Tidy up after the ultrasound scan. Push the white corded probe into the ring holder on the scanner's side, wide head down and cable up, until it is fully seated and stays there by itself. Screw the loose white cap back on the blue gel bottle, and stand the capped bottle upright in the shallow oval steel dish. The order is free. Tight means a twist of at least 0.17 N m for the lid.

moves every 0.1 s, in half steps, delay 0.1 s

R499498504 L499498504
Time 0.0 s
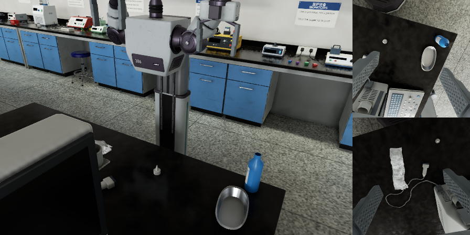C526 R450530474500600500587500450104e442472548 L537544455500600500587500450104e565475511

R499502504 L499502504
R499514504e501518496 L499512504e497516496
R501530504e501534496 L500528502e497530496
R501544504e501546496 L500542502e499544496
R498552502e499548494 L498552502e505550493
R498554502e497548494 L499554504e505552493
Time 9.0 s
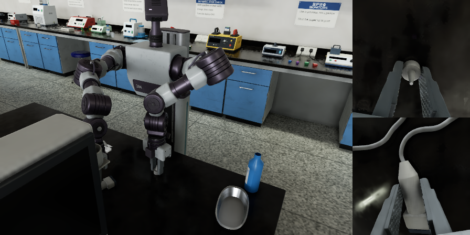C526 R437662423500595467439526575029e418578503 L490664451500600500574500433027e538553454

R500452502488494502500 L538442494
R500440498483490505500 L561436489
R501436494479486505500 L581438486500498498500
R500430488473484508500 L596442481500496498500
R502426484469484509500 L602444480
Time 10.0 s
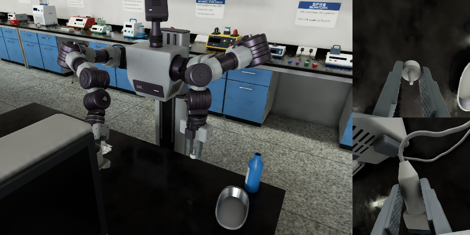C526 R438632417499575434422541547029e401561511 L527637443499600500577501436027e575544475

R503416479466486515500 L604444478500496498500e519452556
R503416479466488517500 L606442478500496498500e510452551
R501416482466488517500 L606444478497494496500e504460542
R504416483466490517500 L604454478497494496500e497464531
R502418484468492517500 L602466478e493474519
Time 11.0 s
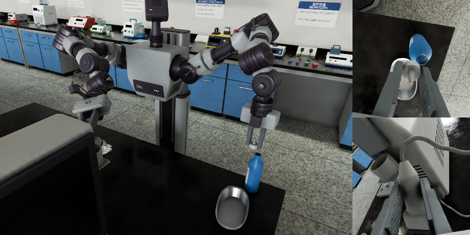C526 R440596407499534406406532513029e398548517 L573619432499600500581501442027e582532492

R498492502
hold
hold
L501498504
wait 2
R500498502
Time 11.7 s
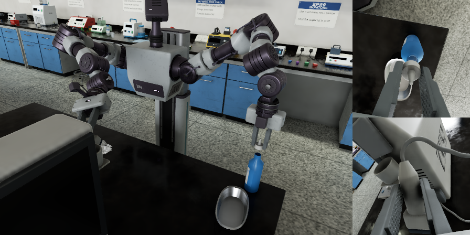C526 R440594407498531405406531512029e398548517 L578619431500600500582500442027e582532492

hold
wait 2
R500478500493498505500 L501502504
R503456493483496511500 L501508504
R505428483470496519500 L500516502
R510410474461496524500e528482496 L500520502498500500500
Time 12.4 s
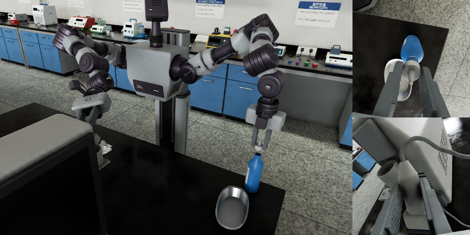C526 R440590406499527404405528509029e398547517 L578620431500600500582500442027e582532492

R517404463456496529500e545484487 L500520502
R523412454454498529500e559496477 L503518504
R530428447458500527500e567520463 L501514504
R533442440461502522500e566546457 L499512504
R535464440472502516500e558568455 L498510502
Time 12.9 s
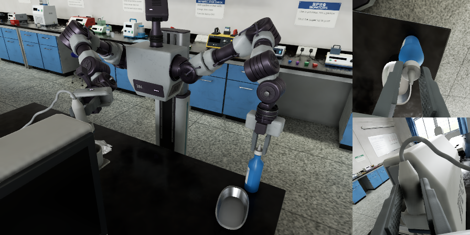C526 R445570395498492400400508501029e409545514 L578625431500600500582500442027e585535491

R534482442481500511500e550580458 L498508502
R528498455e539576466 L499508504
R518508471e529562475 L499508504
R508516487e516548483 L501506504
R502520498e508536489 L501502504
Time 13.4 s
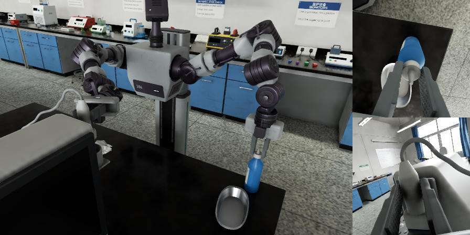C526 R452566381499478402400499501029e419560505 L578628431500600500582500442027e585537491

R498514502e505524493
hold
R501498504
hold
hold
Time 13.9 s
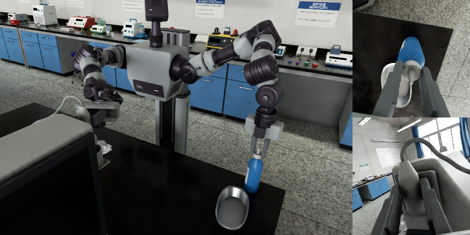C526 R453569380499478402400500501029e419564504 L578628431500600500582500442027e585537490

hold
hold
hold
hold
hold
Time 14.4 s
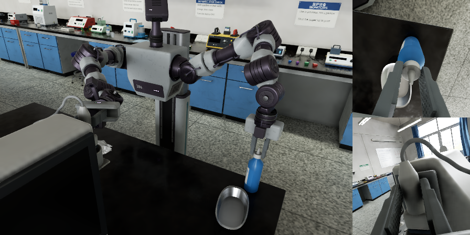C526 R453569381499478402400500501029e419564504 L578628431500600500582500442027e585537490

hold
hold
hold
hold
hold
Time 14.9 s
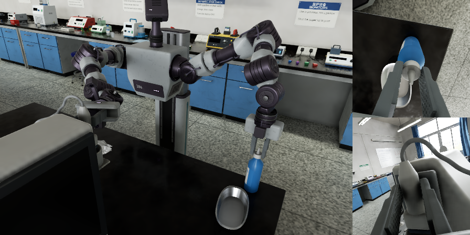C526 R453569381499478402400500501029e419564504 L578628431500600500582500442027e585537490

hold
hold
R501498504
R500504502
R500508502500502500500
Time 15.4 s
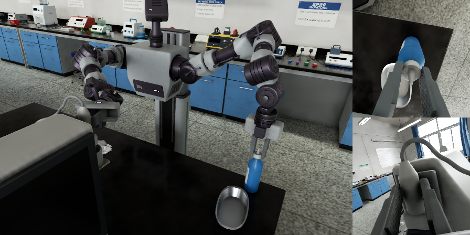C526 R453569381499478402400500501029e419564504 L578628431500600500582500442027e585537490

R498510502
R499508504e503522493
R499510504e501524494
R499510504e501520496
R499508504498500500500e505518495
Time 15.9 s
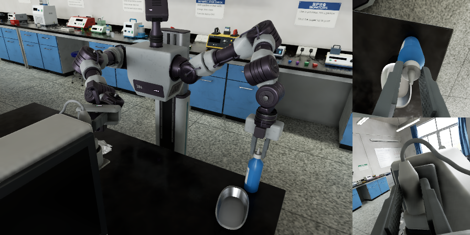C526 R453572380498479402400500502029e419567504 L578628431500600500582500442027e585537490

R501510504e507520495
R501510504
R501510504
R499508504
R501510504
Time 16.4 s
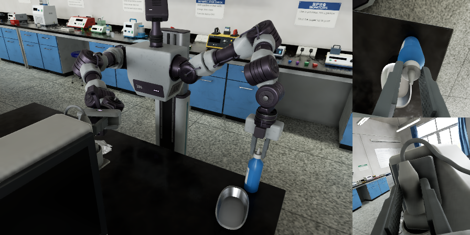C526 R453575380498478402400500502029e419569503 L578628431500600500582500442027e585537490

R500510502
R500510502
R499510504
R499510504e502520498
R499510504e500522498
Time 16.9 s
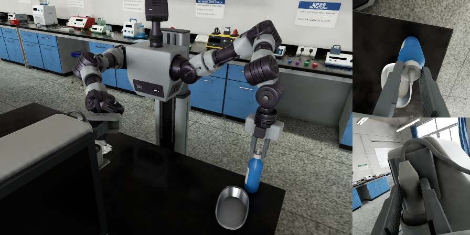C526 R453579380498478402400500502029e419571503 L578628431500600500582500442027e585537490

R499508504e502520498
R501508504e506520497
R501510504
R500510502
R500498502 L500498502
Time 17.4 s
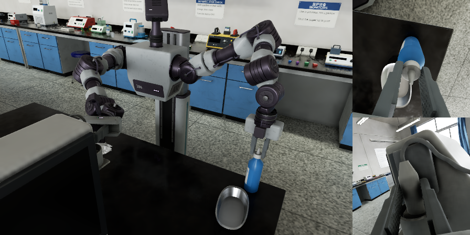C526 R452581381498477403400500502029e419575503 L578628431500600500582500442027e585537490

hold
hold
hold
hold
hold
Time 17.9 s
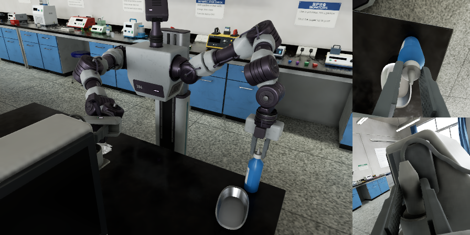C526 R452581380498478402400500502029e419575503 L578628431500600500582500442027e585537490

R497498505
R493498505
R493500505
R493504505
hold
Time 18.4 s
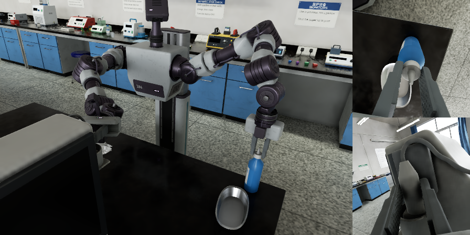C526 R452581380498478403400500502029e418575503 L578628431500600500582500442027e585537490

hold
hold
R498498502500500500500
hold
hold
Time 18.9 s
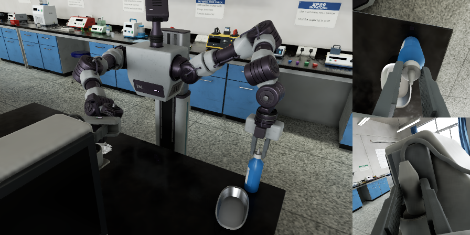C526 R452581380498477403400501502029e418575503 L578628431500600500582500442027e585537490

hold
hold
hold
hold
hold
R499498504500500500515 L499500504500502500500
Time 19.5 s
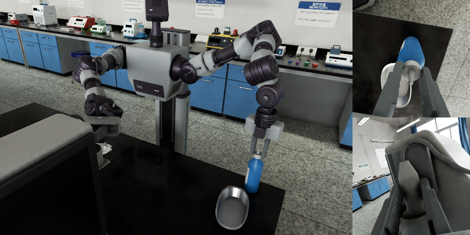C526 R452581380498478403400501502029e418575503 L578628431500600500582500442027e585537490

L499502504500514500500
L499504504500530500500
L499506504500554500500
L499506504502574500500
L499506504502590500500
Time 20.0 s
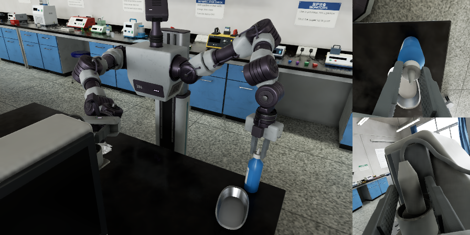C526 R452581381498478403400501502044e418575503 L578628431500600499564499423027e585536490

L499506504500598500500
R500502510 L501506504500602500500
R499502518500502502500 L501506504502604500500
R497500531 L499506504502604500500
R498496541 L499506504500602500500
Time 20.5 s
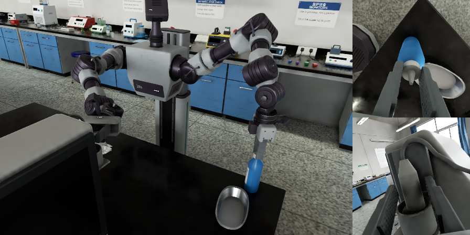C526 R452581383498478403400500502044e417574503 L578628431500600500486500401027e580531490

R500496553 L501506506500604500500e474482492
R503494562 L501506506500604500500
R503492570 L501506506500602500500
R501492575 L499506504500598498500
R502492577 L501506504500592498500
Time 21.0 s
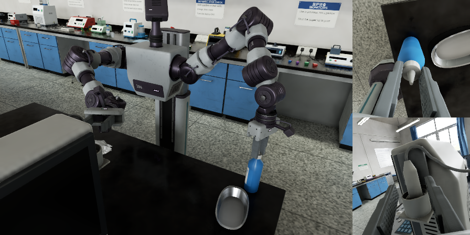C526 R452581397498478402400500502044e408567506 L578628431500600499416500446027e575526490

R501494573 L501506504500584500500
R501494557500500500500 L501506504500570500500
R502496538 L501506504500556500500
L501506504500534500500
R499498508
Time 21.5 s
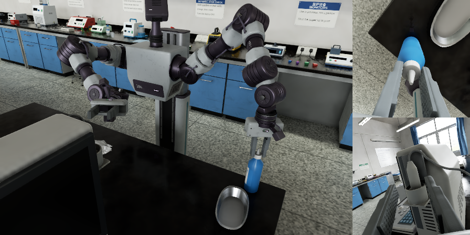C526 R452580410498478402400500502044e404558510 L578628431500600499400500504027e571524489

hold
hold
R500498502
hold
R500498502
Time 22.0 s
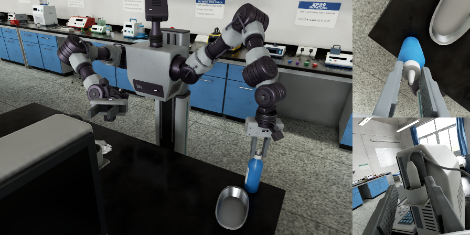C526 R452580411498478402400500502044e404557510 L578628431500600499400500507027e571523489

R502498502
hold
hold
hold
R510506511502496500503 L499498504
R525518520504490501507 L495488507
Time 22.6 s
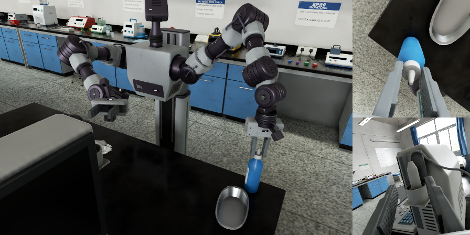C526 R452580410498478402400500502044e404558510 L578628431500600499400500507027e571523489

R546534537509480505500 L489474508e501496508
R565546553511474506509 L479460509e506494513
R576556563513470506500e509506495 L466454513e508496515
R583562566515468506507e493538491 L456456517e510496513
R583566566515466506500e472564490 L444460519e511502508
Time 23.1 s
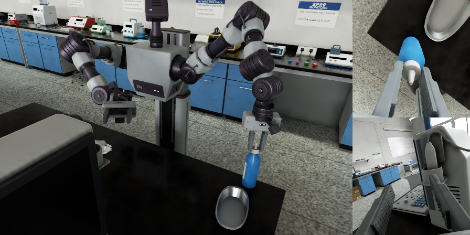C526 R465589420515486402401497486057e406555510 L574622432500600499400500507027e572522493

R581564567515466506507e465576493 L432466520e513506504
R583564568513466506500e467582497 L423474526502500500500e512512498
R584562570513466506507e479566497 L421482528e503508493
R586564572515464508500e488558498 L417490529e492500489
R584562570515464508507 L417496529e484496486
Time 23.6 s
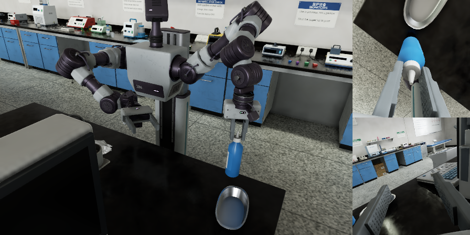C526 R486605436542500409409495458073e400571509 L558615437500600499400500507027e575522495

R581560567515466506500 L415498527e489504479
R578558559515466506507 L419498527e488508476
R573550543515466508500 L425498526e483502478
R569542528513468508503 L433498524e475498480
R564534519511474506500e527510490 L439496522e479502479
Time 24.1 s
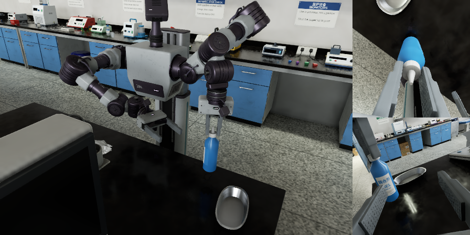C526 R506620450566514426426497433085e403576507 L538615443501600500400501507027e572522492

R556530512509482503500e521530491 L450498518e486510476
R542522508506490501500e519532493 L464498514e491510479
R529512504 L477498510500500500500
R515504506
L495496505
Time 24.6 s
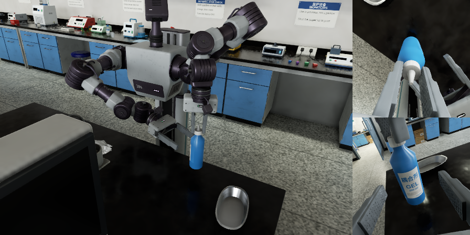C526 R518627452575521437436500424088e409580505 L527615446500600500400500507027e569523488

hold
hold
hold
hold
R498498502
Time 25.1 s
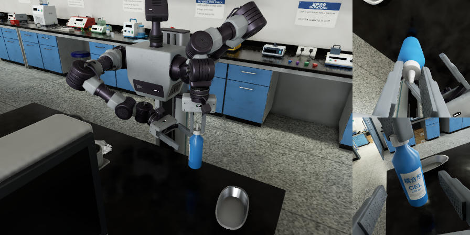C526 R519627452575521437436500424088e410580504 L526615447500600500400500507027e568522488

hold
hold
R506500497500500500497e504508497
R517504489500500500491e511522494
R533510479e527534492
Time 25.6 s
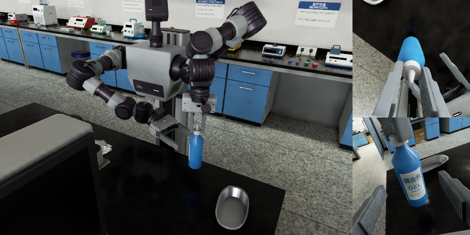C526 R519627452575521437435500424088e410581504 L526615447500600500400500507027e568522488

R544512469498500502489e533546493
R545512467
R538510472500500500494
R531504479
R524504484500500500500e524522498
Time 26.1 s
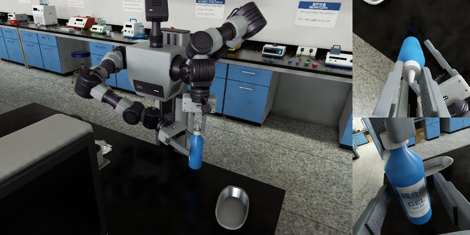C526 R529630444575521437436500423068e418589503 L526615446500600500400500507027e568522488

R514502488
R509502493
hold
R502498502500500500497
hold
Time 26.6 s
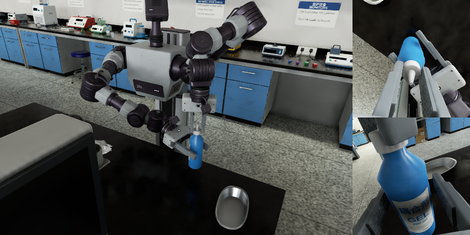C526 R533631441575521437436500423068e422592502 L526615446501600500400501507027e568522488

R499498504500500500460
R498498502500500500460
R498498502500500500460
R498498502498500500460
R499498504498500500490
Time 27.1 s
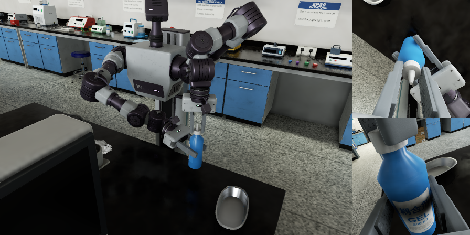C526 R533631441575521437436500423049e422592502 L526615446500600500400500507027e568522488

R499498504500500500490
R499498504500500500490
hold
hold
hold
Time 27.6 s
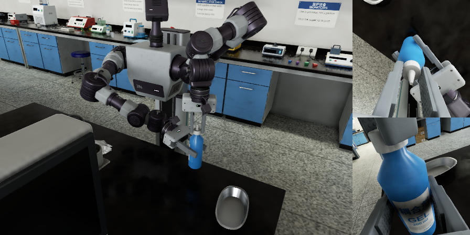C526 R533632441575521437436500423048e422592502 L526615447500600500400500507027e568522488

hold
hold
hold
hold
L500498502500514500500
L500498502500530500500
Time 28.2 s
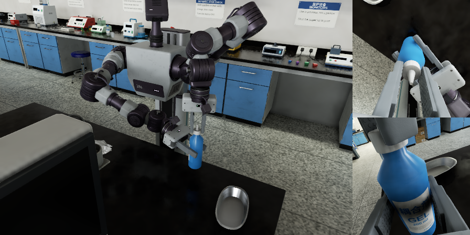C526 R533632441575521437436500423048e422592502 L526615447500600500400500508027e568522488

L500498502500538500500
L500496502500538498500
L499496504500538498500
R499496504 L499496504500538500500
L501498504500538500500
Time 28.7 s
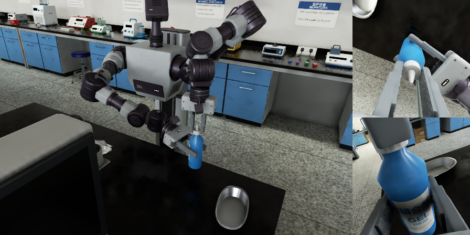C526 R533632441575521437436500424048e422592502 L526615447500600500408500538027e568522489

L500498502500536500500
L500498502500528500500
L498498502500520498500e501506494
R498498502500500500500 L499496504500496500500e497502496
hold
